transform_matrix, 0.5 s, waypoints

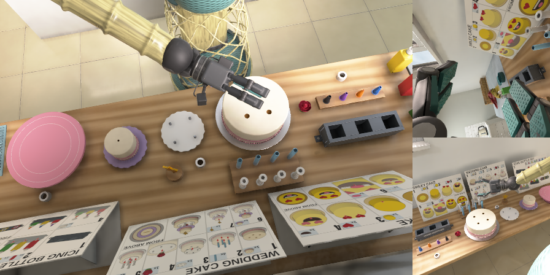R 759 -41 299, 63 75 -20, -45 14 -88, 77. Base. Camera 1046 -216 915, -33 3 -94, 25 97 -6
matrix: 0.630 -0.447 0.635 0.759 -0.651 0.142 0.746 -0.041 -0.424 -0.883 -0.201 0.299; gripper: 0.077
base: 0.000 0.000 0.000

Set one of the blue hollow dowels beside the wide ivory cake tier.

matrix: 0.787 -0.341 0.515 0.775 -0.598 -0.215 0.772 -0.021 -0.152 -0.915 -0.373 0.275; gripper: 0.067
